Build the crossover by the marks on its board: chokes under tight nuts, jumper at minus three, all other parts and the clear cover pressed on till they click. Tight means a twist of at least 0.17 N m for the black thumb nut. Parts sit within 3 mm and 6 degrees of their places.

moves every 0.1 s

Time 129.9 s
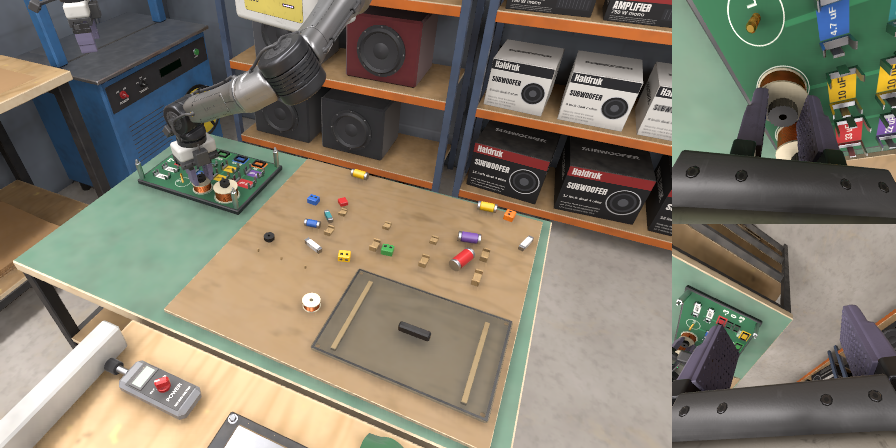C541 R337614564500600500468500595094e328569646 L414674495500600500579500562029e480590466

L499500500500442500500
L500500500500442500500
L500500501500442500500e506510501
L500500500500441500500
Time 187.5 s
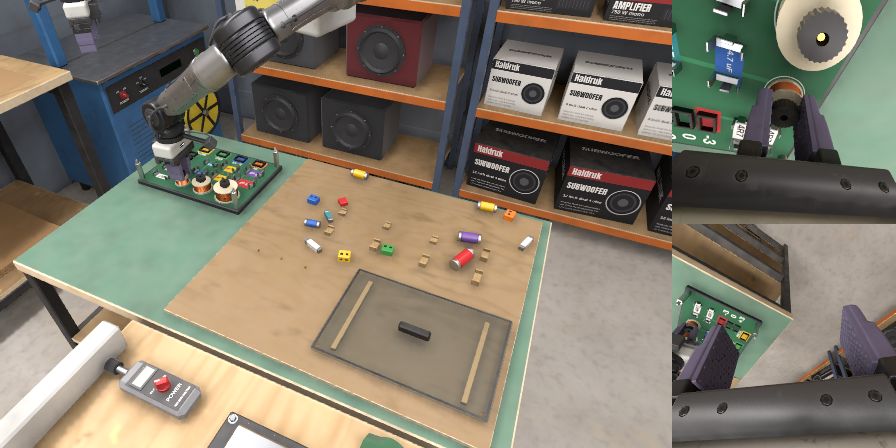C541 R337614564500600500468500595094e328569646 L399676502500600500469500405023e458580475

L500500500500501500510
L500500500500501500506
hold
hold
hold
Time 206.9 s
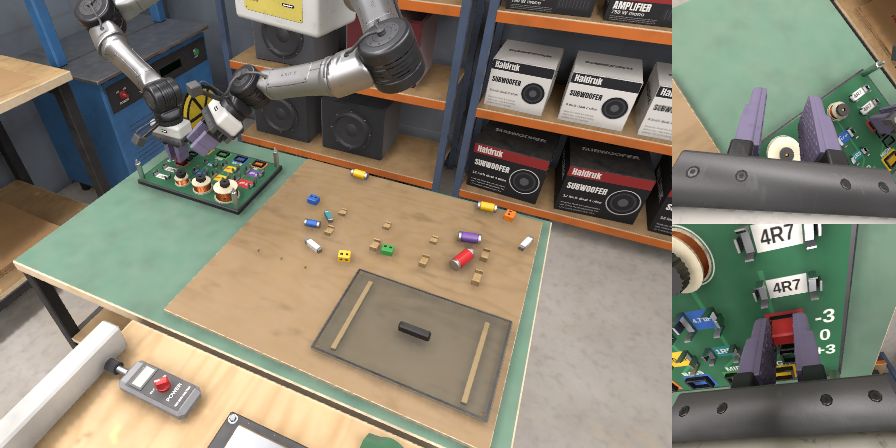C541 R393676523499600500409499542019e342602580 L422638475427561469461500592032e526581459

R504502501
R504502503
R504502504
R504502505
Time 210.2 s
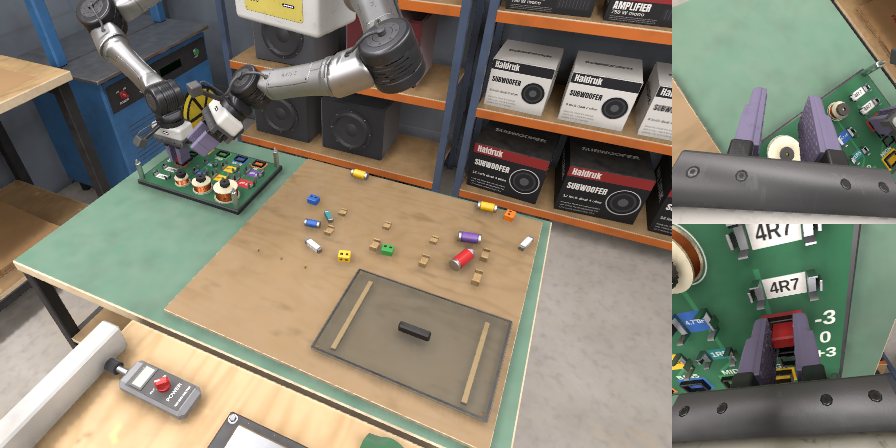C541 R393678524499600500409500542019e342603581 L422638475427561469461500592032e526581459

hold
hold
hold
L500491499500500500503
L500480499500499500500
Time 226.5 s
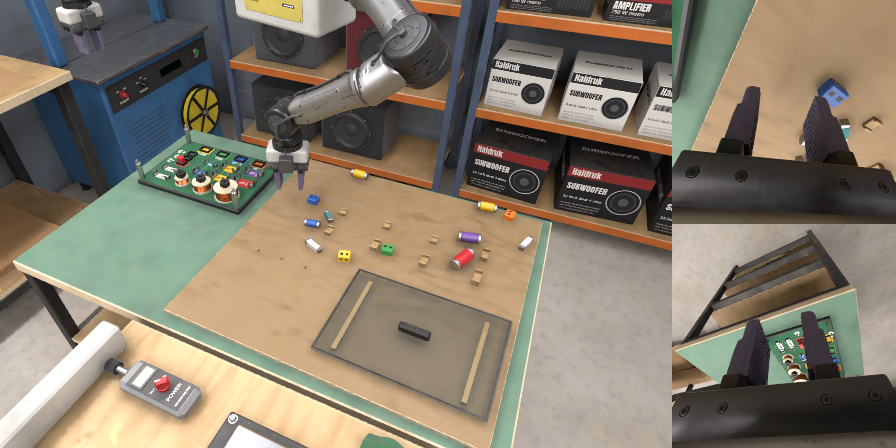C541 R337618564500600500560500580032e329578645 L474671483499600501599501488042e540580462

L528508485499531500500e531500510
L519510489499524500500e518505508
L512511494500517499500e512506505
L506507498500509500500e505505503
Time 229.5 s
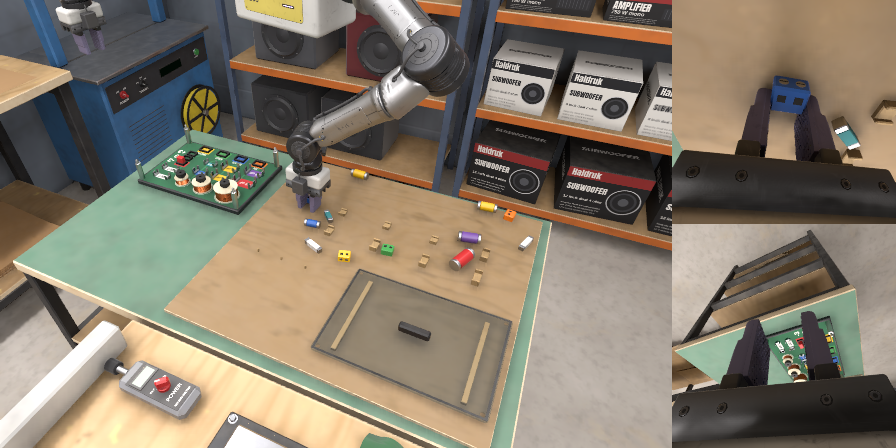C541 R337618564500600500560500580032e329578645 L484683478500600500588500452025e547586465

R509500481497496495500 L499480501
R516500468494494492500e495503476 L495467500500499500500
R520500460493493490500 L488459500500495500500
R524499451492492488500 L474456501500483500500
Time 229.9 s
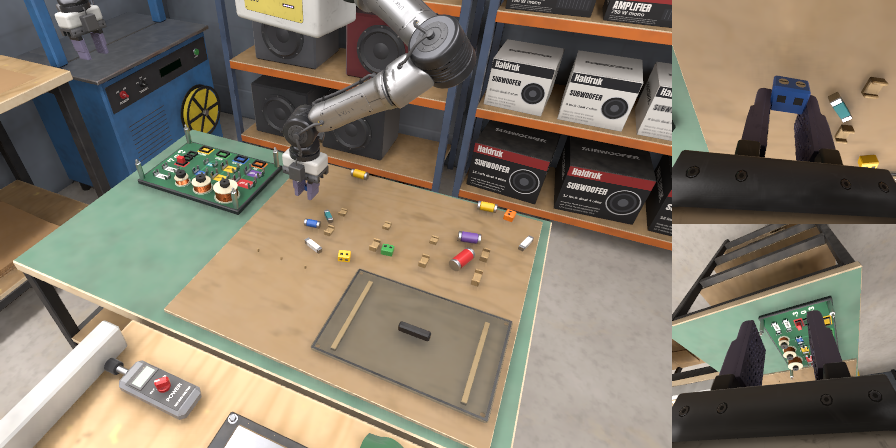C541 R343618553510599494554500584041e327580636 L481671478500600500589500454025e550581465

R526500445491491486500 L461458501500471500500
R528499443491490485500 L451464502500465500500e462492486
R528498443492490484500 L447471503500464500500
R529498443492490484500 L443477503500464500500
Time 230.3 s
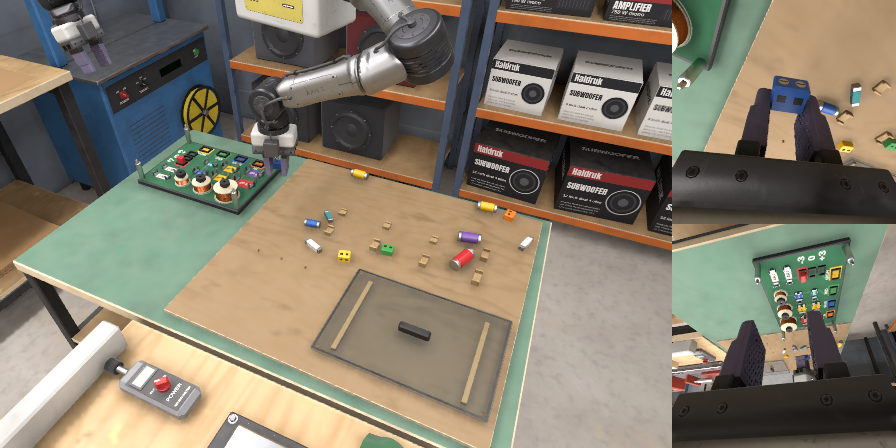C541 R355617530532594486542500591041e327586617 L463656479500600500600500497025e537578460

R529499443492490484500 L442481503501464500500
R529499444493490484500 L443483504506465502500
R528499445494490483500 L445485505511467505500
R528501445495490483500 L447486505514468508500e471506500
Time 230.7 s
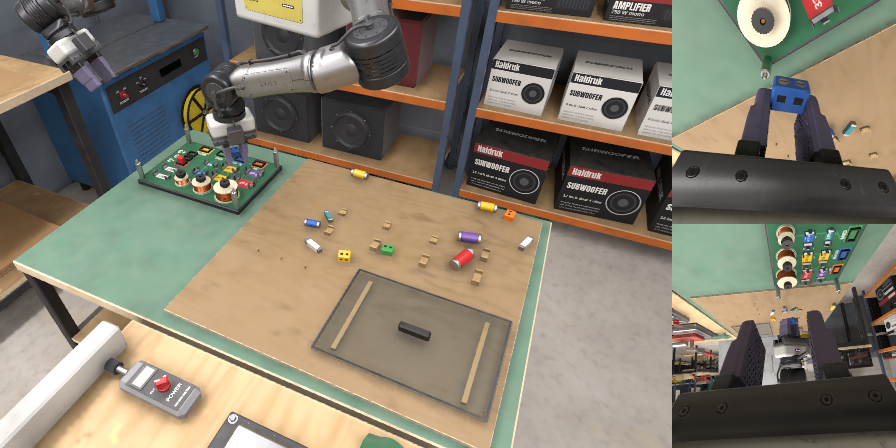C541 R365617510552584484530500596041e332593595 L443649480498600505592500540025e518579458

R528504446495491483500 L447486505515469511500e477507501
R525508451496492485500 L446486504514469513500e483507501
R521512459497493487500 L446486504513469515500
R514515472498494490500 L446486503512469516500
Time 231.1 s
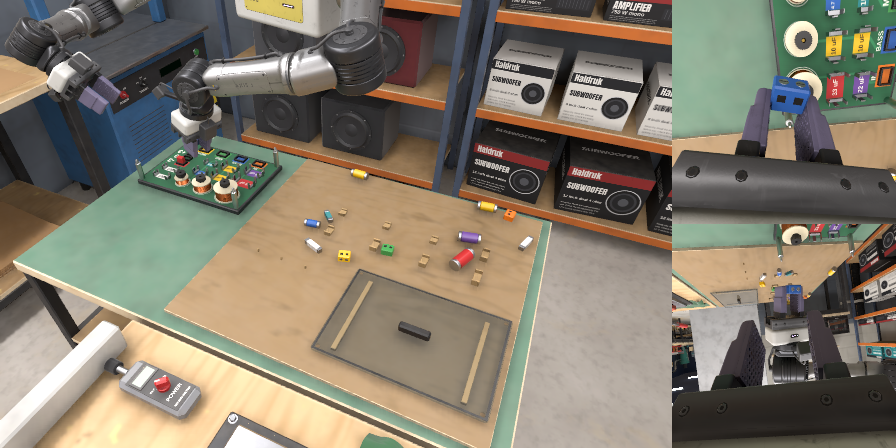C541 R377619487573567489516500599041e344598574 L418643482474595520561500579025e509583458

R508516484498496492500 L446485502510469517500
R503512494499498496500 L450486501507472517500
L457487500504475515500
R500501500 L467491499503481512500
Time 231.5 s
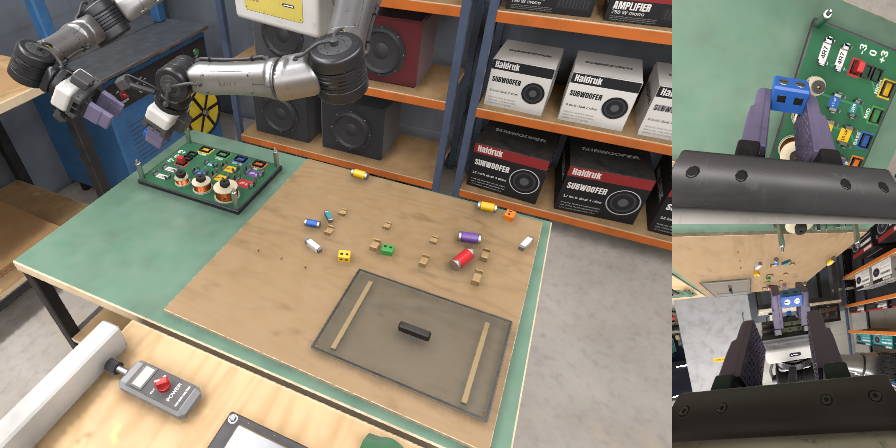C541 R380624483578561491512500599041e348601569 L397637482447584514525500597025e501587460

L476493499502486509500
L488497499500492505500
L496499500
hold
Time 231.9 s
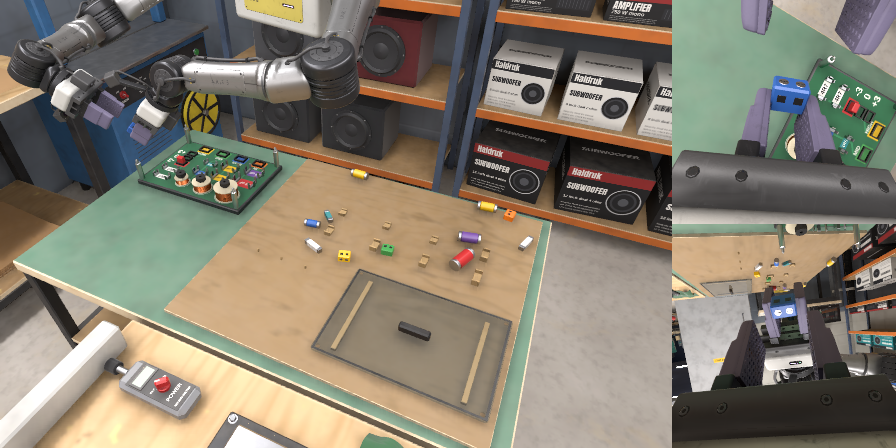C541 R380624483578562491512500599041e348601569 L391635482439579507512500599025e498590461

hold
hold
R505504499
R511508498
R517512498
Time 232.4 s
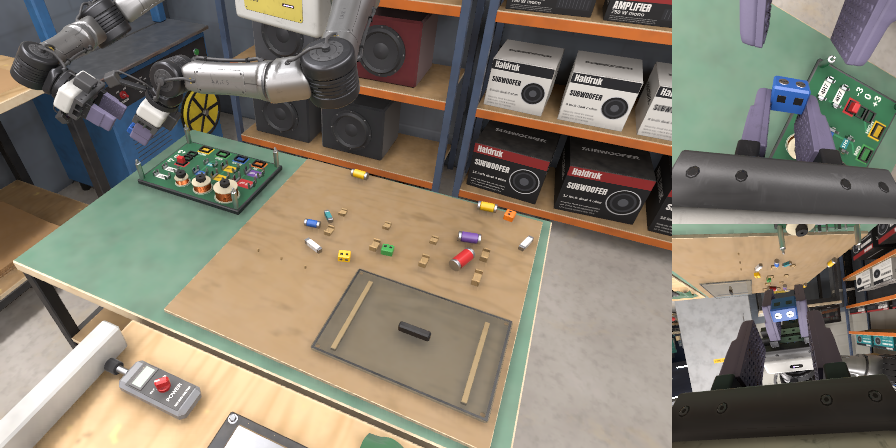C541 R382626483578562491512500599041e349602569 L391635482439579507512500599025e498590461

R517512498
R514511498 L500500500500500501500
R510508498
hold
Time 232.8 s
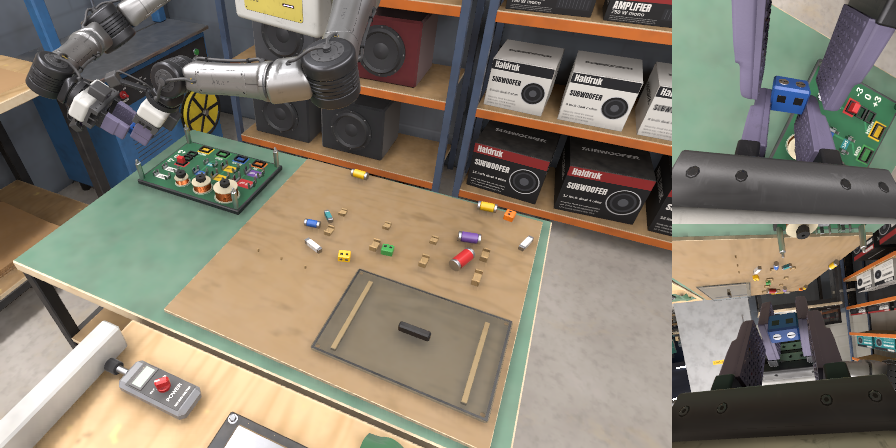C541 R387630482578562491512500599041e351605568 L391635482439579507512500599025e499590461

R502501500
R500500500
R500500500500500500460
hold
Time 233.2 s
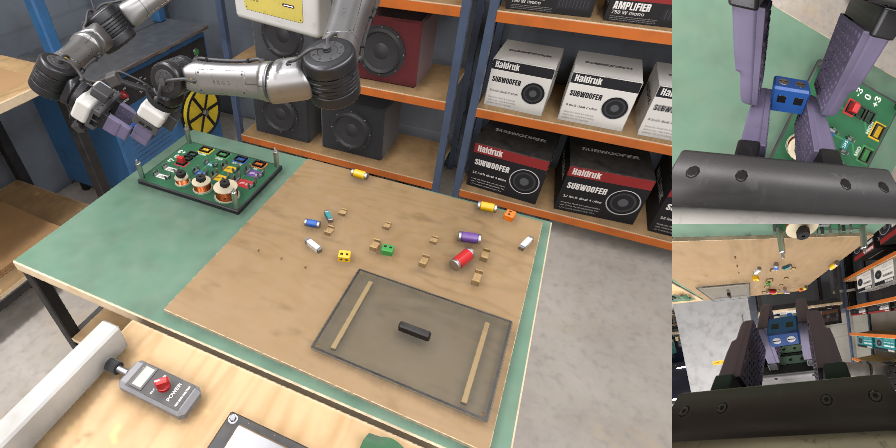C541 R388630482578562491512500599041e351605568 L391635482439579507512500599025e499590461

hold
hold
hold
hold
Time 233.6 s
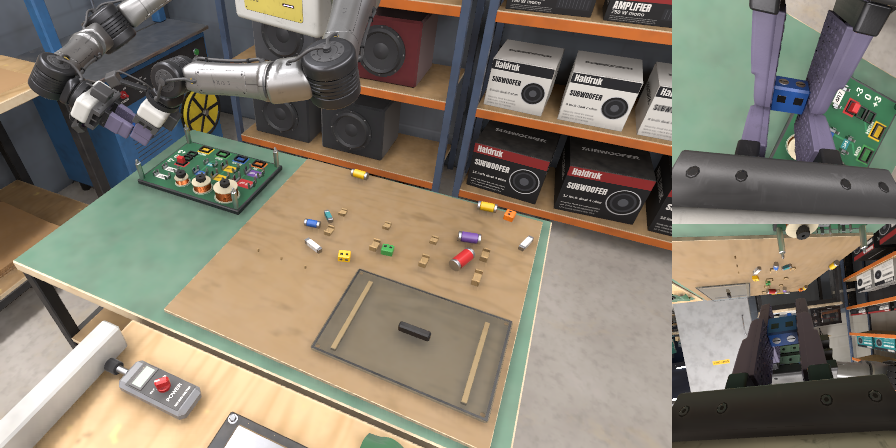C541 R388630482578562491512500599025e351605568 L391635482439579507512500599025e499590461

hold
hold
L500500500500500500513
hold
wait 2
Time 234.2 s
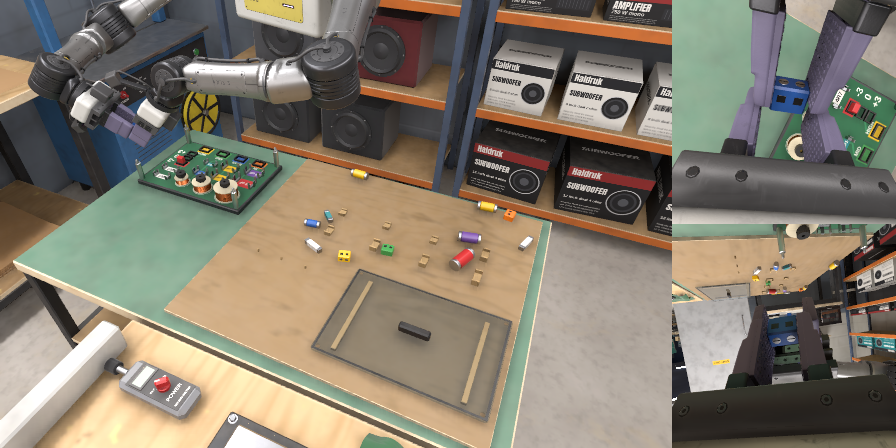C541 R388630482578562491512500599025e351605568 L391635482439579507512500599038e499590461

hold
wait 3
R492494501 L506492499e505491497
R483487502 L514484497500500499504
R472478503 L527479493500497498500
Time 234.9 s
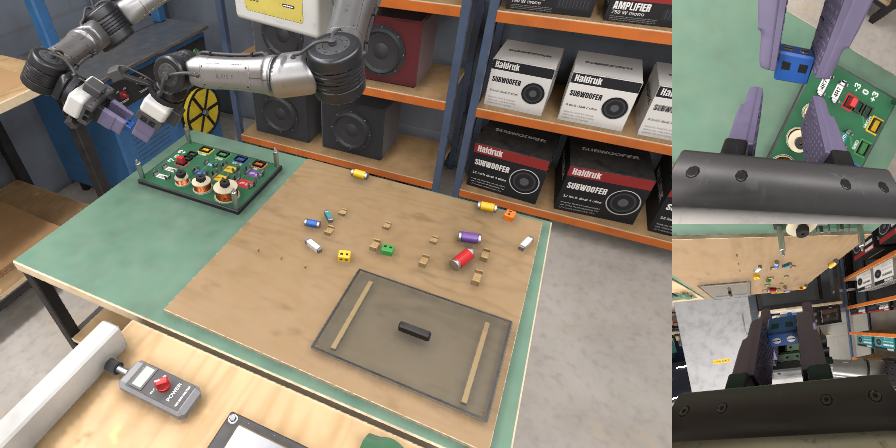C541 R384627482578562491512500599025e350603568 L395631481439579507511500599038e501587460

R465472505 L538482488500493496500
R458465508 L551492481500486492500
R458461512 L559502475500481488500
R474464519 L562510473501478486500e543492501
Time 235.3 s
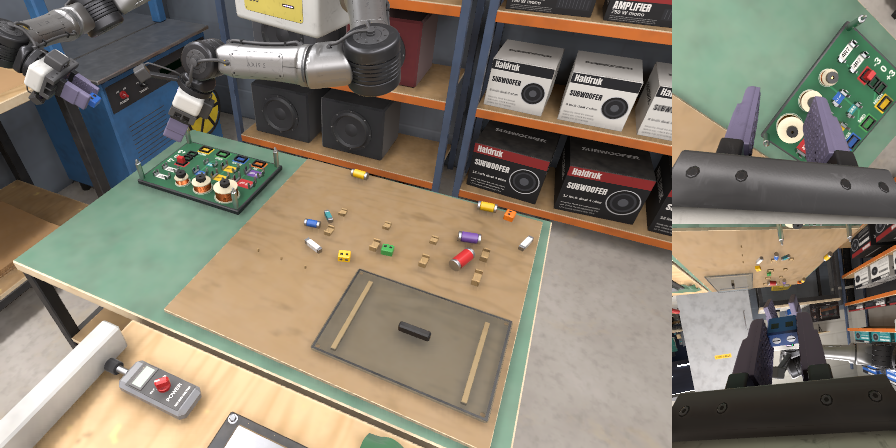C541 R367612486578562490512500599025e345595570 L416628473449586495490500600042e517582458

R497473526 L563515473502478486500e543492503
R526489529 L564518473503477486500e542494505
R547502529 L564519473504477487500e541495507
R558509528 L563519473505477487500
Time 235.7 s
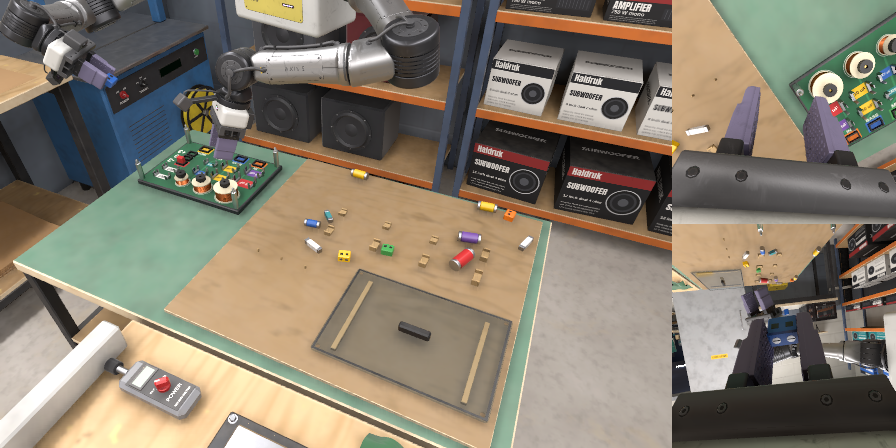C541 R379609498578562491512500599025e339596581 L442635463469594486459500591042e535580460

R559510529500498500500 L563519473506477487500
R558511530500491506500 L563519474508477488500
R558512531501482514500e503496491 L563518474508478488500
R557512531500476519500e506489478 L562517474509478489500
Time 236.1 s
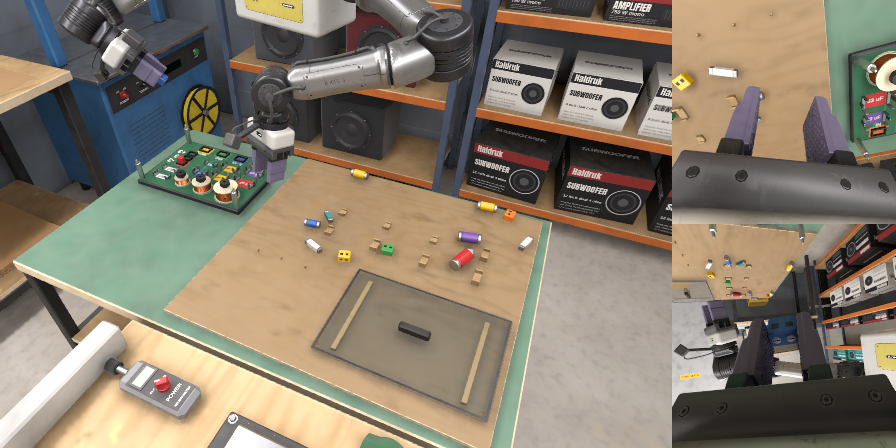C541 R402613511570572503496500600025e339600584 L468642452489599490433500574042e550579465

R555512531498475521500 L561518475509478490500
R555513531496475520500 L559522476508477493500
R554514530495475520500 L557526477506477495500
R547524525493475519500 L553533478504478497500
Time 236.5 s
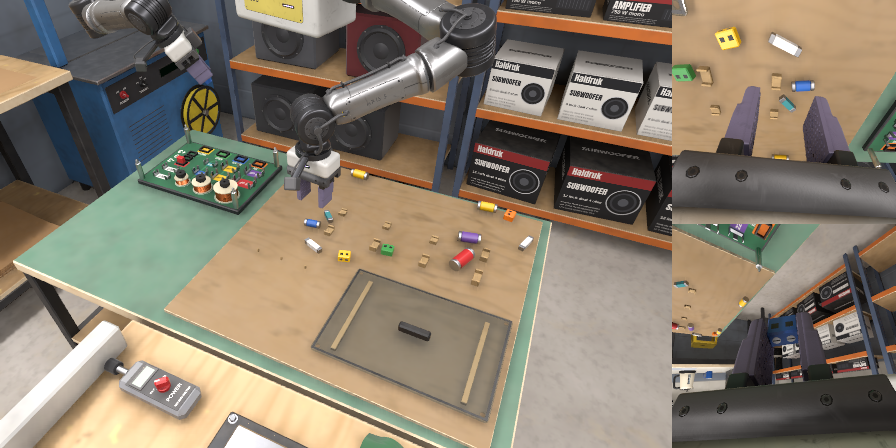C541 R424619523542589517461501592025e344596571 L492652443499600500412500548042e562579472

R537537520492475519500 L546540480501478499500
R524551514490475517500 L534545485500480500500e505506504
R513560508488475516500 L523545490499482500500
R504564503486476515500 L511537494499486500500
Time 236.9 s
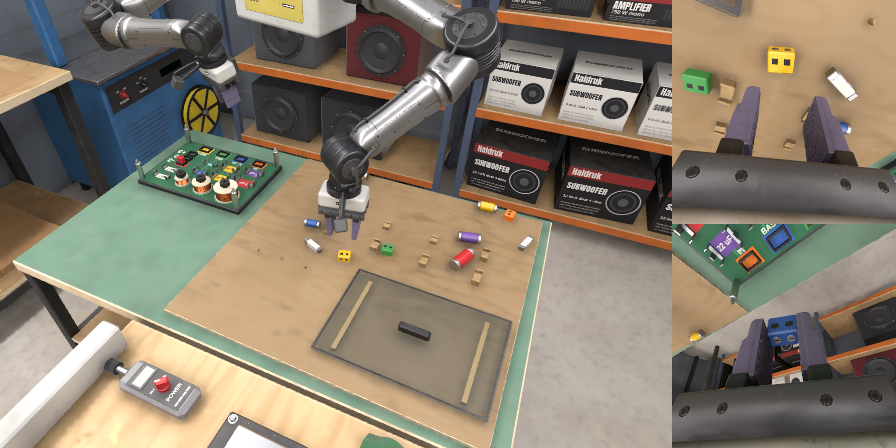C541 R433641528514598513431500572025e354600561 L505670437500600500403500523042e565582474

R501564500486476514500 L505529499500490500500
R501558500489478510500 L501516500
R500551499493480505500
R500539499496485502500 L499500499499500500500
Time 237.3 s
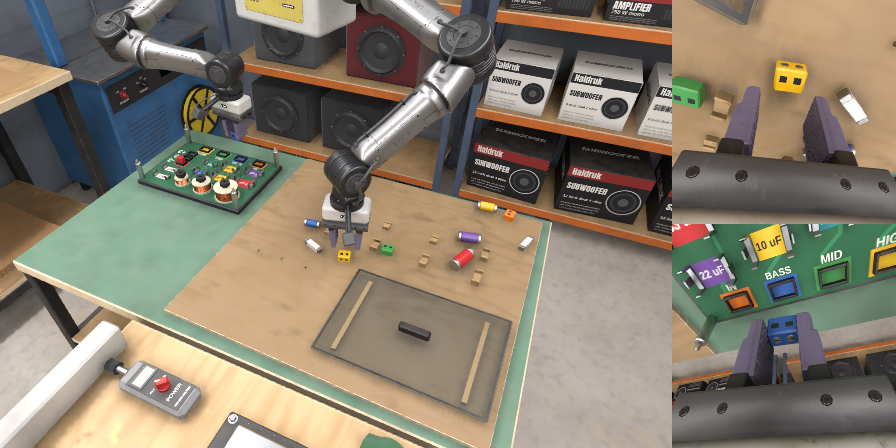C541 R433664528500600501412500548025e359607560 L506676437500600500401500517042e563585473

R500529500498489500500
R500515500500494500500
R499505500500498500500
R500500500
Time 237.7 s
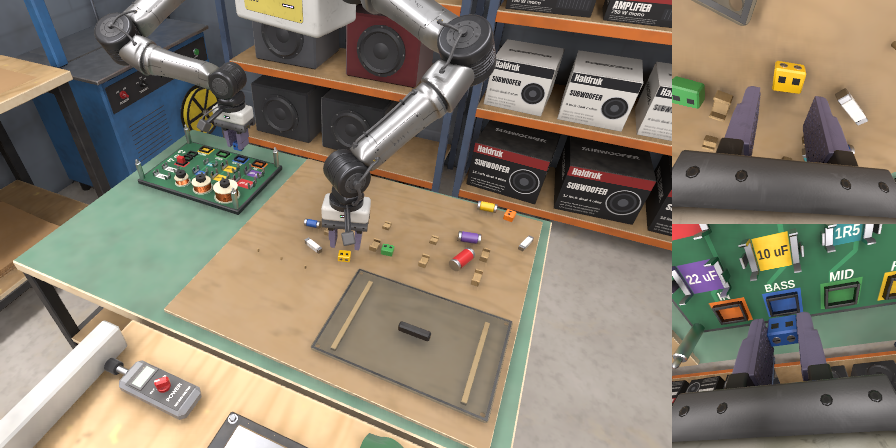C541 R433669528500600500409500541025e360609561 L505676437500600500401500516042e563585473

hold
hold
hold
R500503500 L500504501500499500500
R500507500 L500509502500498500500
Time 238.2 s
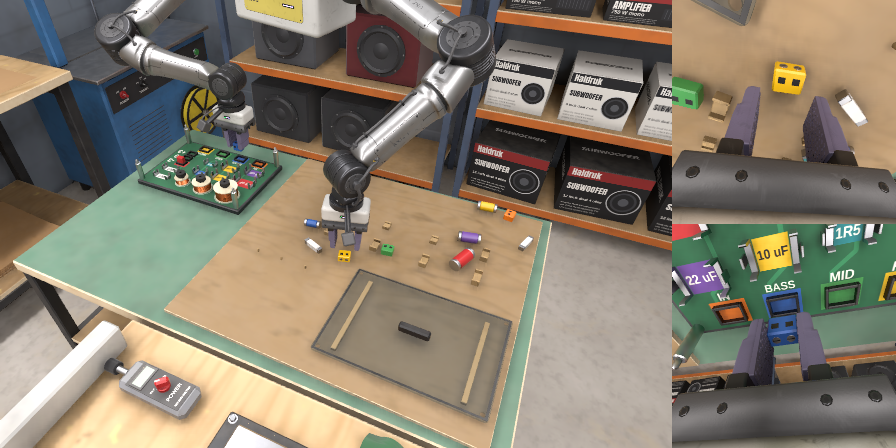C541 R433670528500600500409500542025e360610561 L505677437500600500401500516042e563585473

R500512500 L500514502
R500514500 L500514500
R500512500 L500512499
R500509500 L500509500
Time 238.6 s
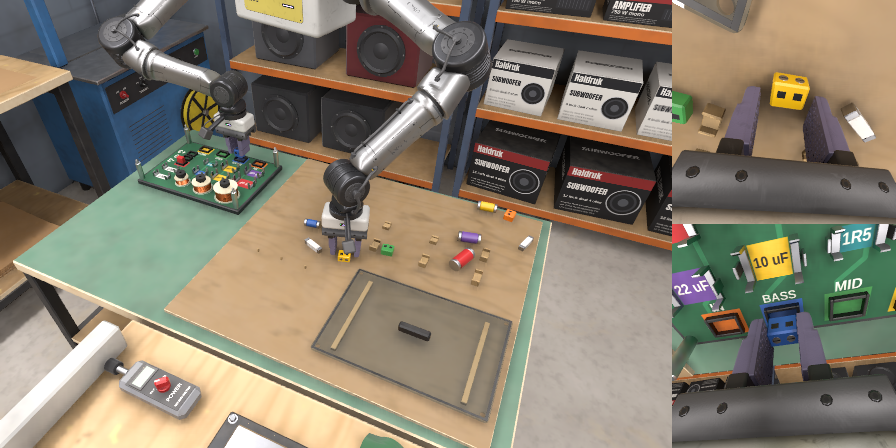C541 R433675528500600500409500542025e361612562 L505682437500600500401500515042e561587473

R500507500
R500507500
L500500500
hold
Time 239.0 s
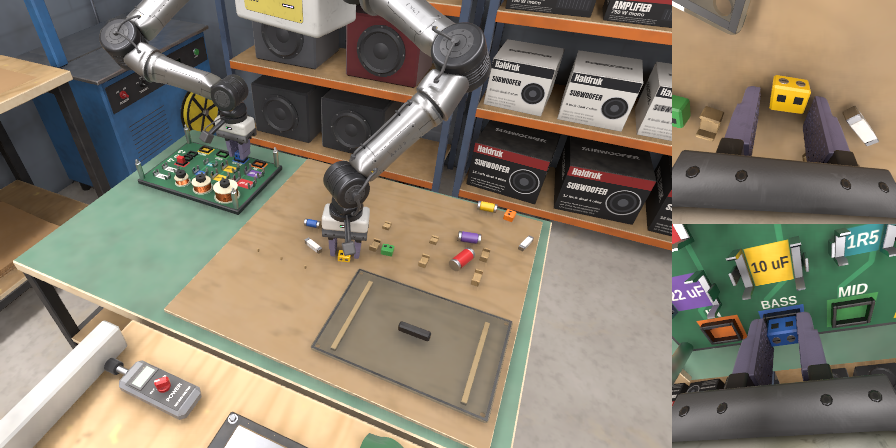C541 R433677528500600500409500542025e361613562 L505683437500600500401500515042e561588473

R500500500
L500500500500500500460
L500500500500500500460
L500500500500500500460
hold
L500500500500500500465
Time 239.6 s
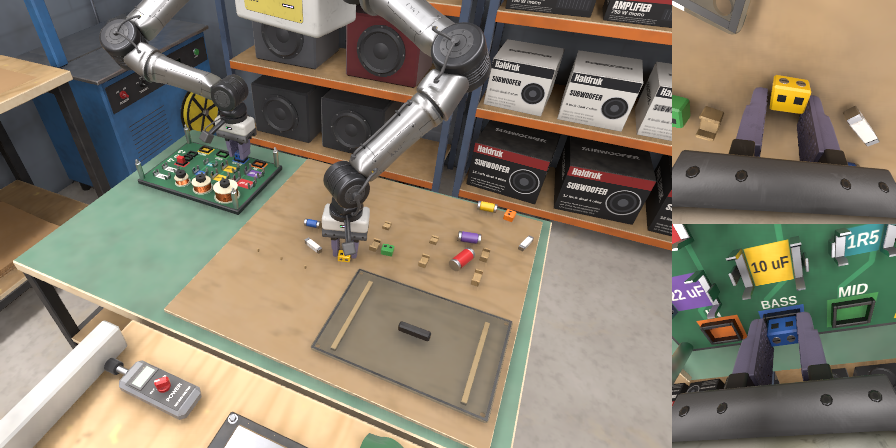C541 R433677528500600500409500542025e361613562 L505683437500600500401500515026e561588473

hold
hold
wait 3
R500504500
R500507500
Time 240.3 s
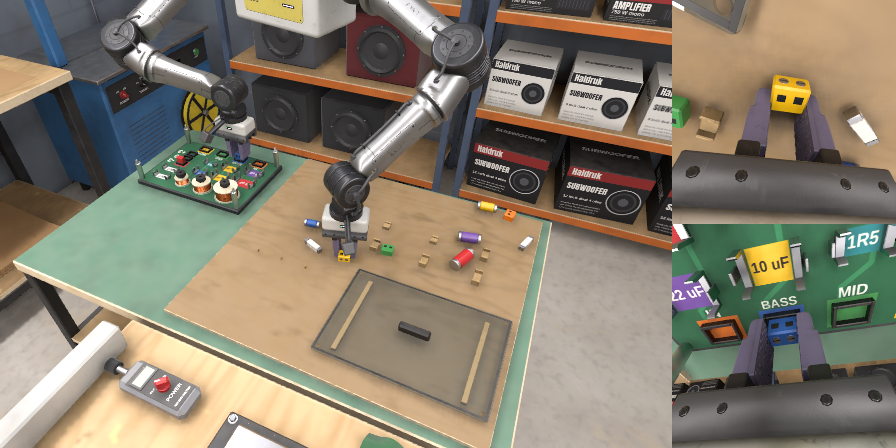C541 R433678528500600500409500542025e361613562 L505683437500600500401500515025e561588473

R500510500
R500512500
R500513500
R500512500
R500508500
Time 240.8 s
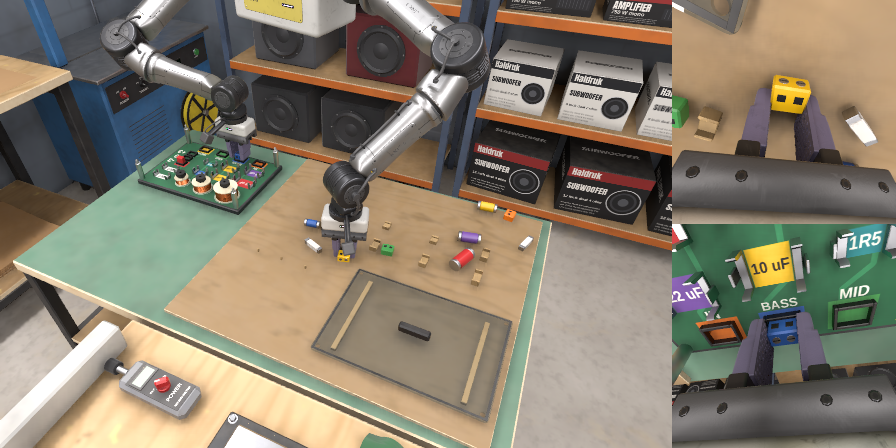C541 R433678528500600500409500542025e362614562 L505683437500600499401500515025e561588473

R500504500
R500501500
R500498500
L500500500
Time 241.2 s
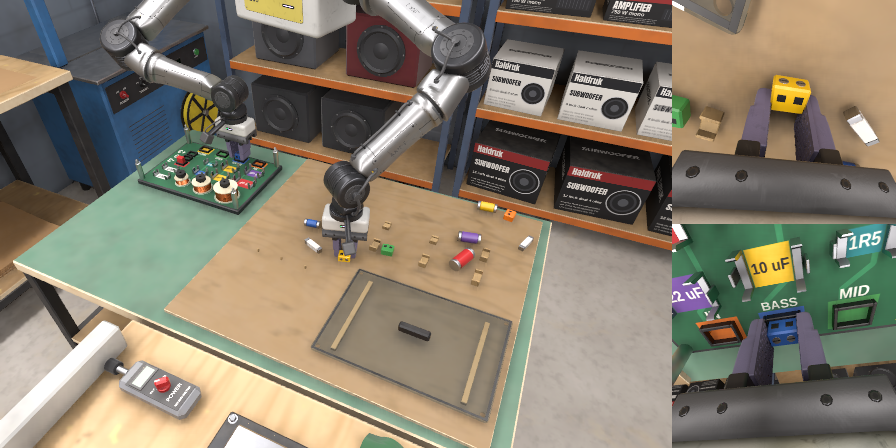C541 R433678528500600500409500542025e361614562 L505683437500600500401500515025e561588473

hold
hold
R500498500500500500510
R500498500500500500507
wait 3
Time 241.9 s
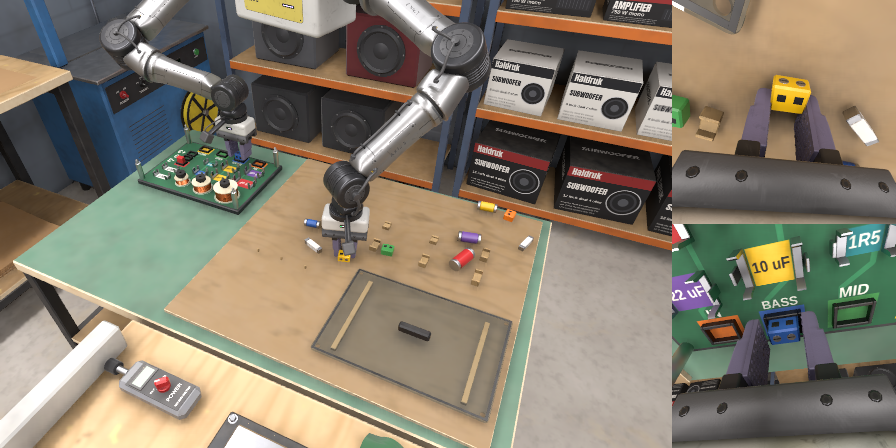C541 R433678528500600500409500542032e361613562 L505683437500600500401500515025e561588473

hold
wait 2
R500491500 L499490500
R499480499500500500509 L497479501
R498467494500501500500 L491466501500504500500
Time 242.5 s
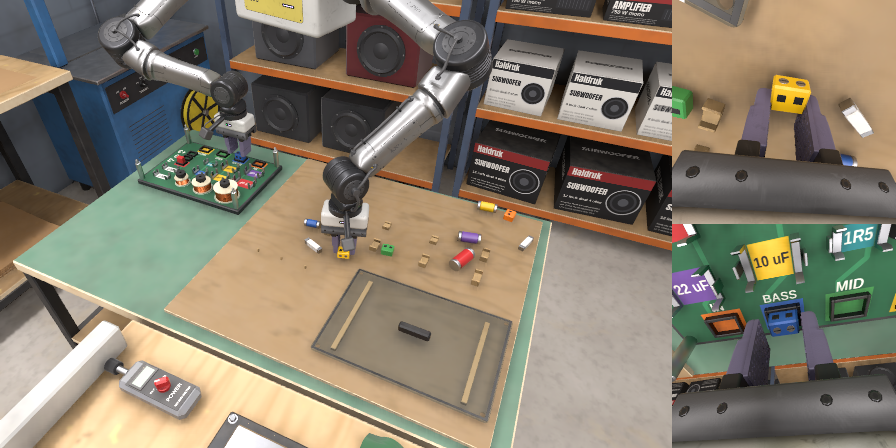C541 R433674528500600500409500542032e360611562 L505679438500600499401500515025e562586473

R495460488501504500500 L482459504501510500500
R490457475503513498500 L467458508501521500500
R486460464506523496500 L453462512500530500500e482492488
R483468456511528492500 L443472514496534502500e474497485
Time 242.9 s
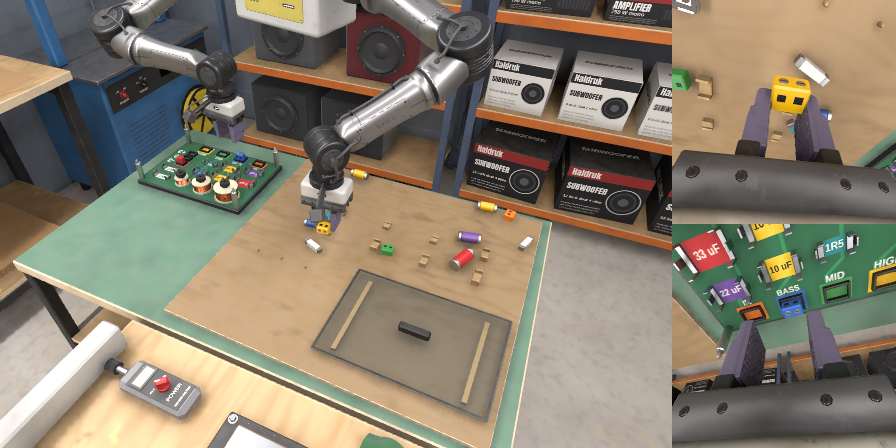C541 R430657519503600504418500557041e358603558 L493663441500600500409500540025e560582471

R483475452514528487500 L440480514493534505500e472498485
R483481450515528483500 L439487515490533509500
R483484448513528481500 L437490515488533513500
R483487447511528479500 L436492515488532516500
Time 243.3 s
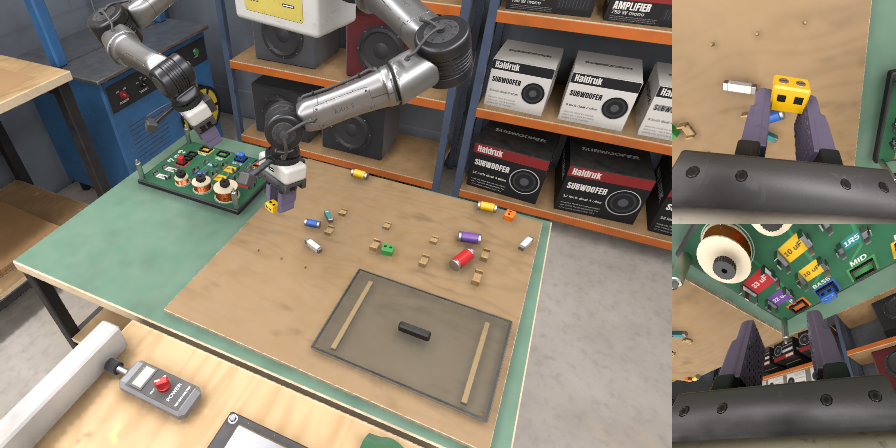C541 R424649501525595518443500582041e361602556 L471656445489599491433500574025e549583466

R483488446509528479500 L436493516490532518500
R483488445507528478500 L437492516493533519500
R483487444505527478500 L438492517494532519500e473506493
R484489448502525479500 L442492516497529519500
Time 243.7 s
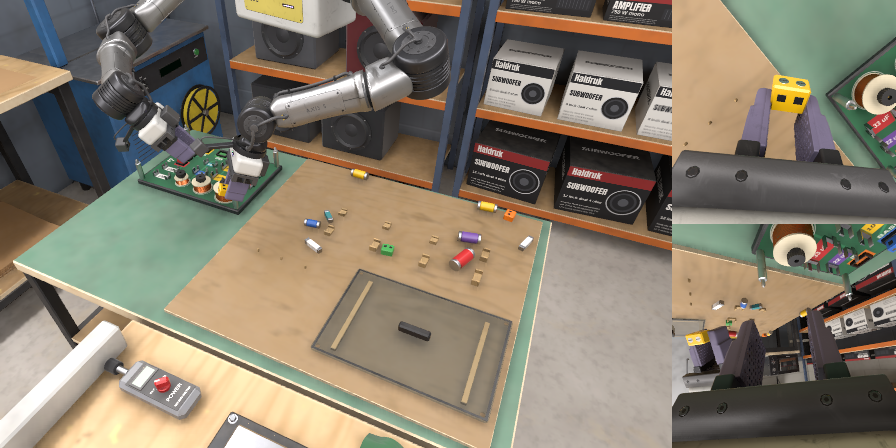C541 R416643476562578511483500599041e368603550 L441653452457590491479500598025e539586462

R486490454500523482500 L449493515499526517500
R489493464499518486500 L462494511500520513500
R493495474499513491500 L473495508500514510500
R497498486499507495500 L486498504500508505500
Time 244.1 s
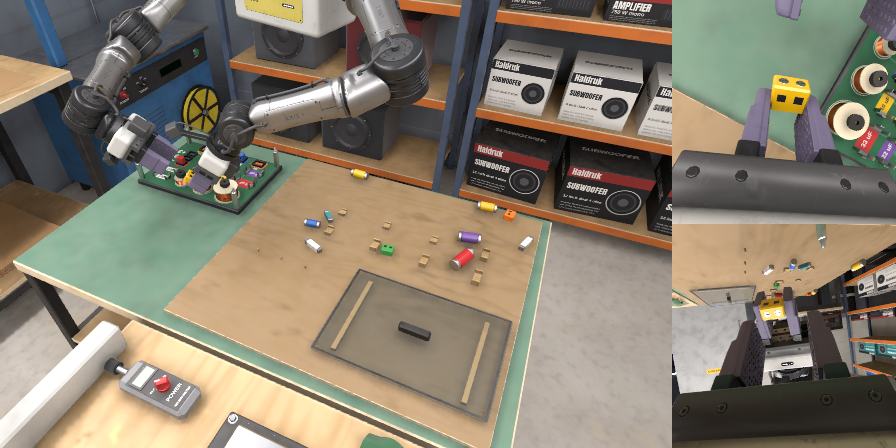C541 R412639460578562493510500600041e376603545 L424650457440580505509500600025e530589461

R499500495 L495500501
hold
hold
hold
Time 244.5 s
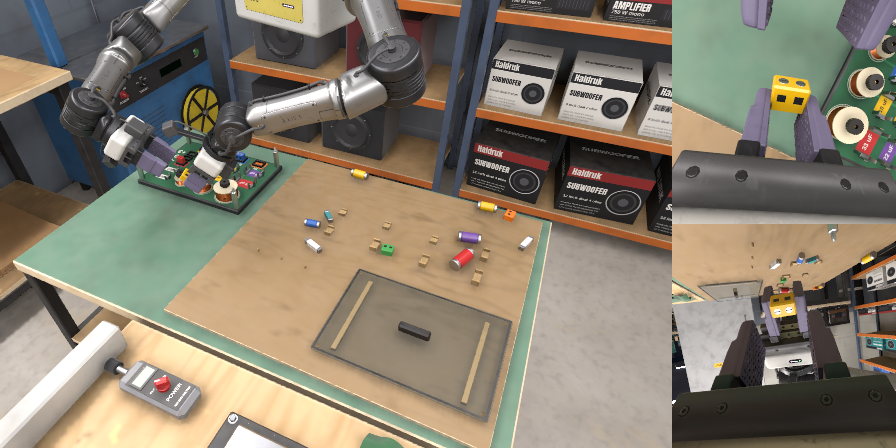C541 R411639459579561491512500599041e377603545 L423650458439579507512501599025e529589461

R506504499500500501500
R512509498
R517512497
R517513497
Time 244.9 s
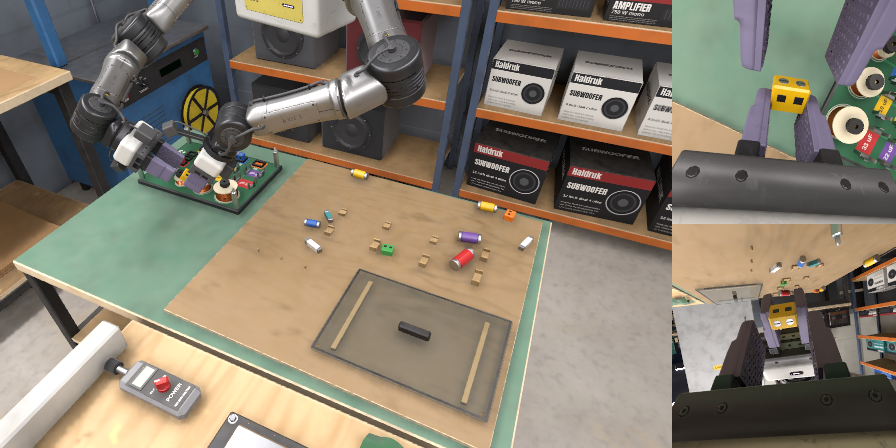C541 R416642458578562491512500599041e379604544 L423650458439579507512500599025e529589461

R514511498
R510508499
R506504499
hold
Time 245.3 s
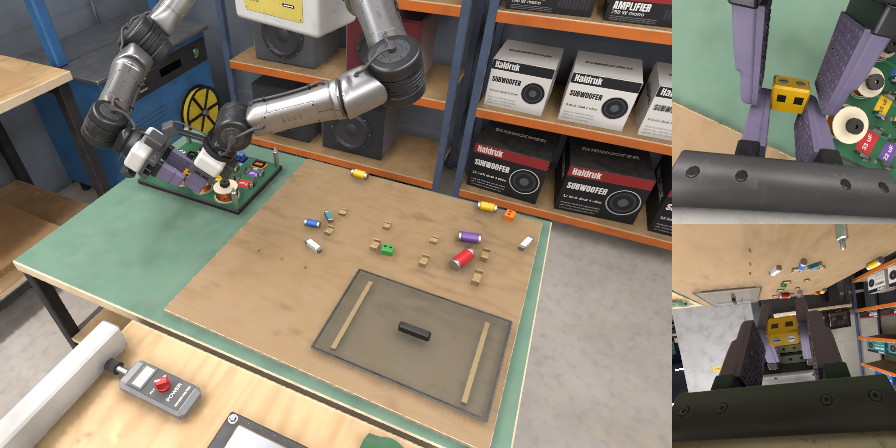C541 R420645458578562491512500599041e382605543 L423650458439579507512500599025e529589461

hold
R500500500500500500460
hold
R500500500
hold
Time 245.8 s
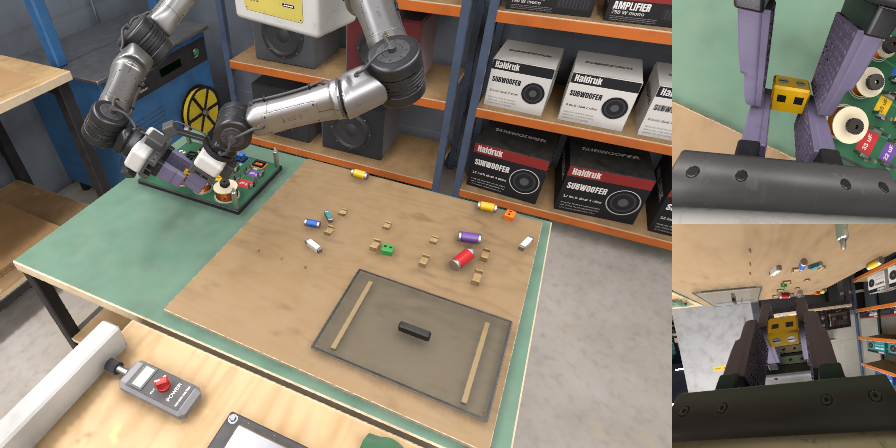C541 R420645458578562491512500599031e382605543 L423650458439579507512500599025e529589461

hold
hold
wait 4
L500500500500500501513
hold
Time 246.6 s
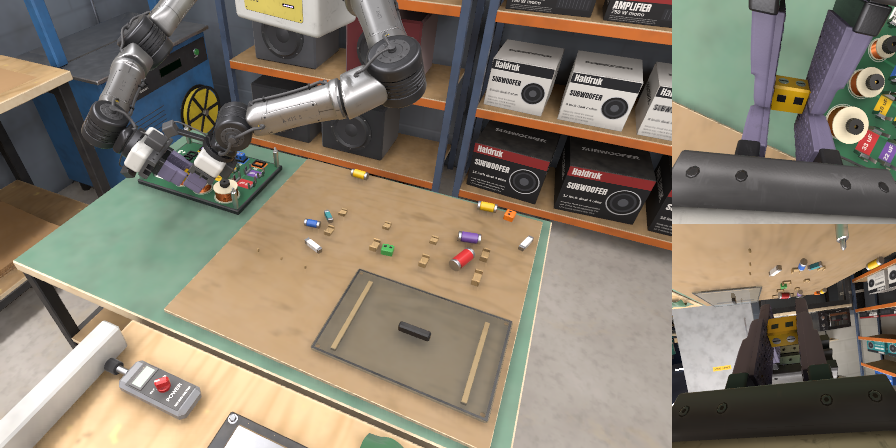C541 R420645458578562491512500599025e382605543 L423650458439579507512500599025e529589461

hold
hold
hold
hold
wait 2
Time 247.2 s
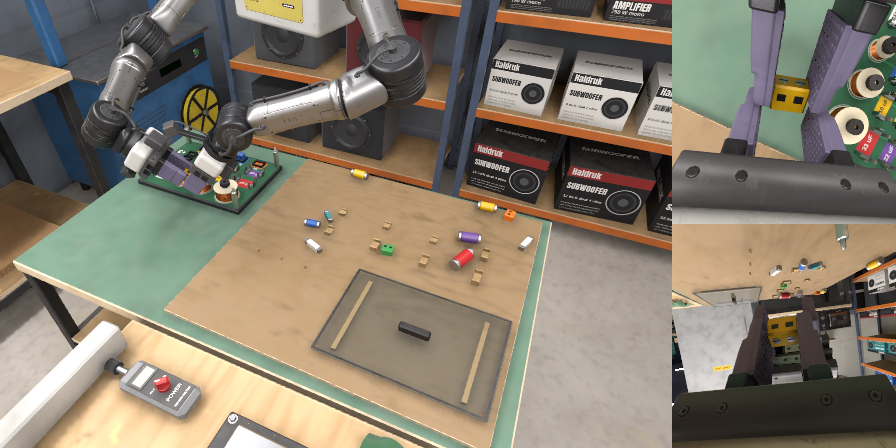C541 R420645458578562491512500599025e382605543 L423650458438578507512501599038e529589461

R493494501 L506492500
R485488504500500501500 L514484499501500499528
R477484513500498503500 L527478496500497498500
R476485525500494505500 L538479495500494496500
